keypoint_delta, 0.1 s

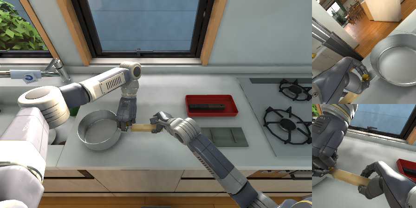R -10 609 366, -48 87 2, 3 -1 100, 23, tips 15 28 124, 23 66 125, 6 66 125, -10 43 56, -22 42 51. L -133 581 367, -1 100 0, 17 0 98, 16, tips 16 -32 124, 24 -63 124, 6 -63 125, -10 -42 56, -22 -41 51. Base. Camera 671, 0 77 64, 100 0 0

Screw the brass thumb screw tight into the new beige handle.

R500500500501500515500500485t502521493i499491498m499488495r500500500l500500500 L500499501497499487503499514t500495499i499502500m500503499r500500500l501501500 B500500500
